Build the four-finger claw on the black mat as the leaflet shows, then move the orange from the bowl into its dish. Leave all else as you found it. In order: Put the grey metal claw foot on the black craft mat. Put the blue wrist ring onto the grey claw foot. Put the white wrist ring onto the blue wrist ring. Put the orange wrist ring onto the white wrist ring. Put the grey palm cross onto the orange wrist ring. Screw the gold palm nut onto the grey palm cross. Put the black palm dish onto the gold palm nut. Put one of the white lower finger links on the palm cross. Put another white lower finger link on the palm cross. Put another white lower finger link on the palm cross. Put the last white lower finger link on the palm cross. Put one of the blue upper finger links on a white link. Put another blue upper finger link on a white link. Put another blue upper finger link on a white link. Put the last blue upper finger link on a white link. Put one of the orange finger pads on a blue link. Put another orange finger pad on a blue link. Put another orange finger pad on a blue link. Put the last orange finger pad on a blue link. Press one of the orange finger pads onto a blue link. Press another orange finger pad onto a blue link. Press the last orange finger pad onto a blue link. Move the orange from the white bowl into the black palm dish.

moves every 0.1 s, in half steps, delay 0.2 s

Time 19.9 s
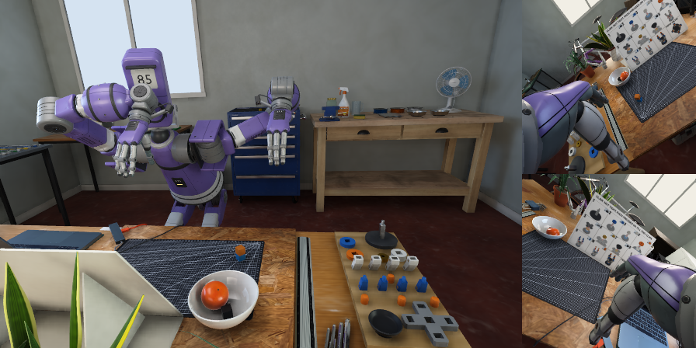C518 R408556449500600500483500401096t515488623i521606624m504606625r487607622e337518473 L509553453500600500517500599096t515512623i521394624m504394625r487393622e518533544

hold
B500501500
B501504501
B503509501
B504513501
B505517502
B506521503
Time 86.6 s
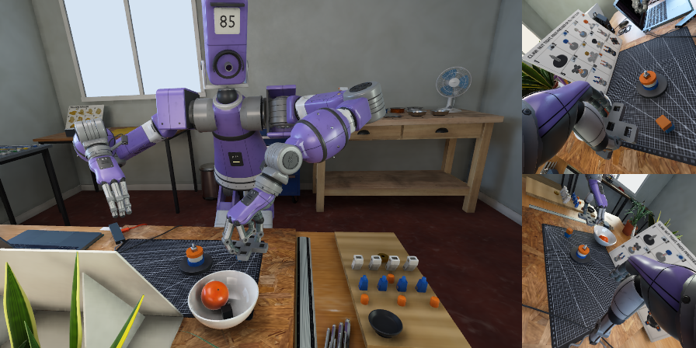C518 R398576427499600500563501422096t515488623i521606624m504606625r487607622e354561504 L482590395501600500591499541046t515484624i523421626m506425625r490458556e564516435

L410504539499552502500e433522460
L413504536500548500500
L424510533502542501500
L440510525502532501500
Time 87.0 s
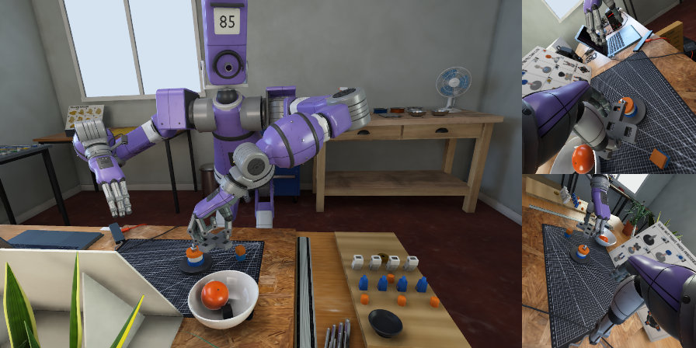C518 R398576427499600500563501422096t515488623i521606624m504606625r487607622e354561504 L462590404501600500600499503046t515484624i523421626m506425625r490458556e549520427

L462510516499522502500
L479508509499512502500
hold
hold
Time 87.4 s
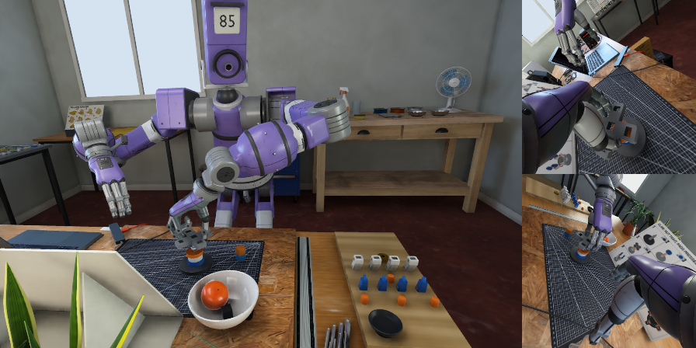C518 R398576427499600500563501422096t515488623i521606624m504606625r487607622e354561504 L450593409500600500598500481046t515484624i523421626m506425625r490458556e541525424

L500500500
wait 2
L500502500500502500500
L501504498
L503506499500504500500i501505499r500499499
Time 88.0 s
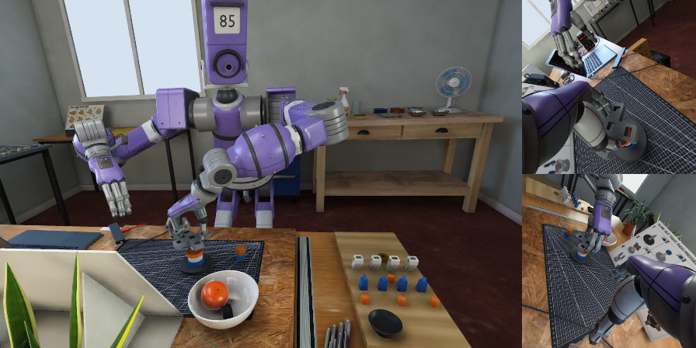C518 R398576427499600500563501422096t515488623i521606624m504606625r487607622e354561504 L450593409500600500598500480046t515484624i523421626m506425625r490458556e541526423

L503510499500506500500
L501516498
L500520500
L500522500
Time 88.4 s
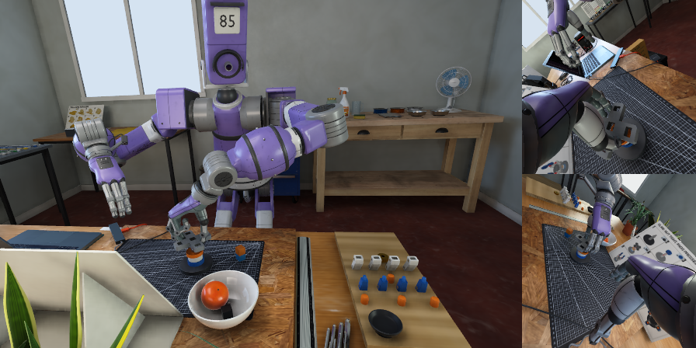C518 R398576427499600500563501422096t515488623i521606624m504606625r487607622e354561504 L450595409500600500597500477046t515484624i524421625m506425625r490457555e540528423

L500518500
L500512500e496500498
L501508498
L501504498
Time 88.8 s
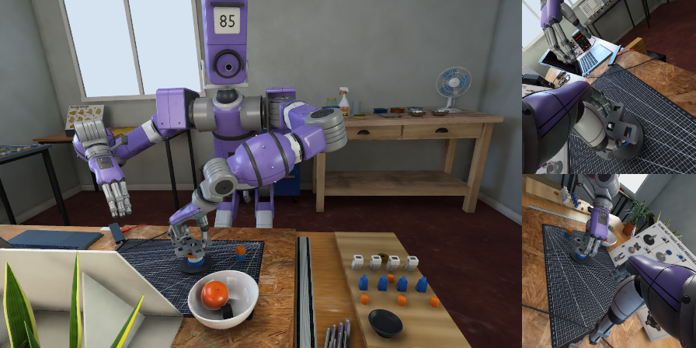C518 R399576427499600500563501422096t515488623i521606624m504606625r487607622e354561504 L450599409500600500597500477046t515484624i524421625m506425625r490457555e540530423

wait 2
Lt500491499i501503500m499505499
Lt500497500i500501500m500502500
Lt500501500i500499500m500499500
Lt500501500i500499500m500499500
Lt500502500i500498500m500498500
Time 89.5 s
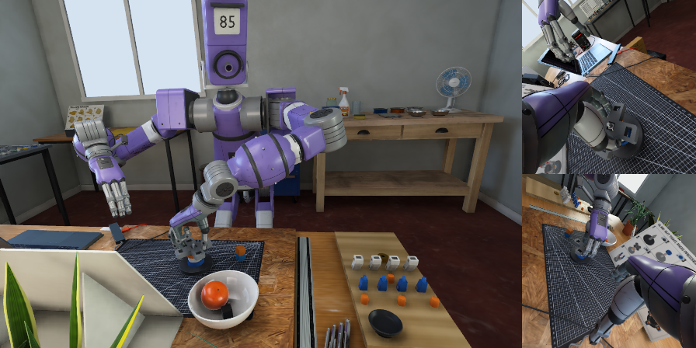C518 R398576427499600500563501422096t515488623i521606624m504606625r487607622e354561504 L450600409500600500597500477049t515485624i524420625m507423625r490457555e540530423

Lt500503500i500497500m500497500
Lt500506500i500494500m500492500r500501502
Li500494500m500492500r500501505
Li500498500m500495500r500501505
Lt500501500i500501500r500501505
Lr500501505
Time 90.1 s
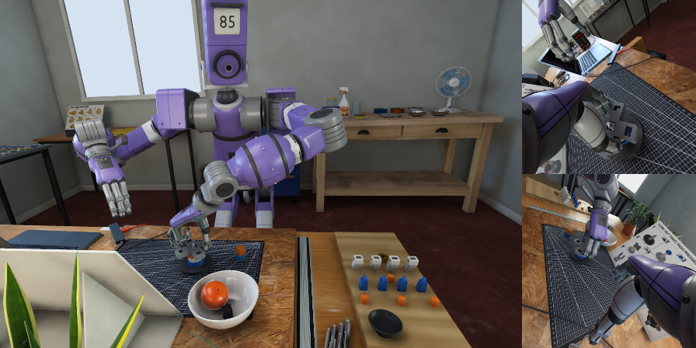C518 R398576427499600500563501422096t515488623i521606624m504606625r487607622e354561504 L450600409500600500597500477061t515491624i524414625m507415625r490458559e540530423

Lr500501505
hold
L499496502r500501502
L500492500
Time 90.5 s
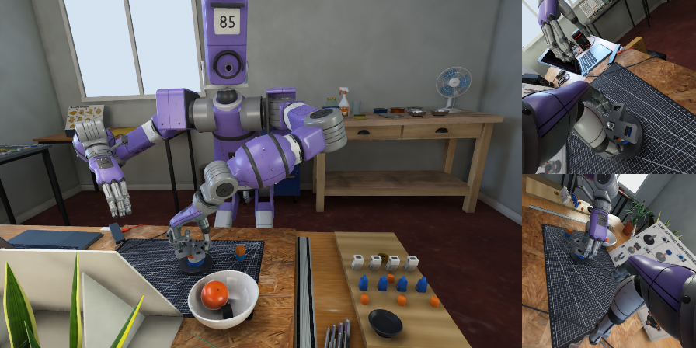C518 R398576427499600500563501422096t515488623i521606624m504606625r487607622e354561504 L450600409500600500597500477061t515491624i524415625m507415625r490459565e540530423

L505482498500498500500
L513474498500492500500
L526468498500482500500
L543466495501472498500
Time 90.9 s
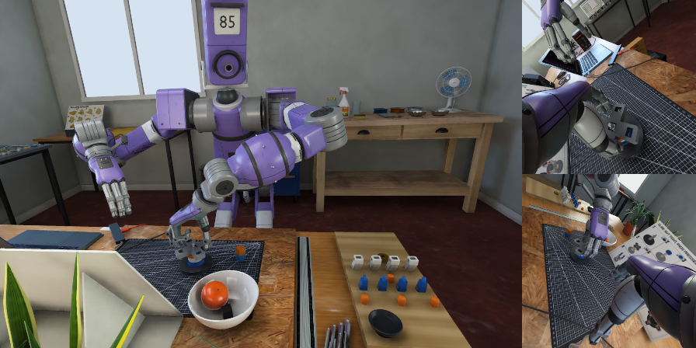C518 R398576427499600500563501422096t515488623i521606624m504606625r487607622e354561504 L451597408500600500598500479061t515491624i524415625m507415625r490460566e542527424

L563472492501460498500e559450526
L574482491500452500500
L581488492499448502500
L582492493500444500500
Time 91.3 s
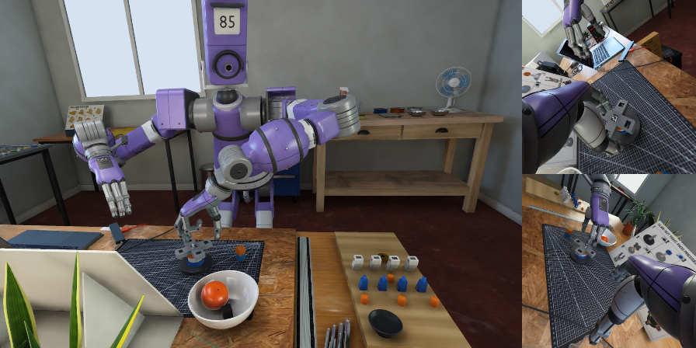C518 R398576427500600500563500422096t515488623i521606624m504606625r487607622e354561504 L460591407501600500600499499061t515491624i524415625m507415625r490460566e550520427

L584494494502444501500
L584498494503444499500
L585498493501442498500
L584498494500442500500e557512555
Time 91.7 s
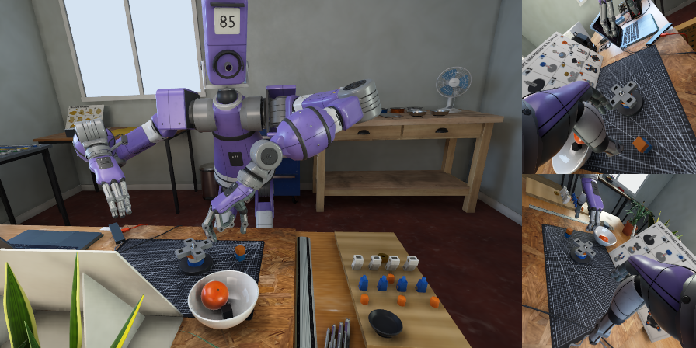C518 R398576427500600500563500422096t515488623i521606624m504606625r487607622e354561504 L480589405500600500590500543061t515491624i524415625m507415625r490460566e570515440

L583500496500444500500e552512556
L585502497501444498500e543518552
L583502496501444498500e541522551
L583500496500444500500e534516552
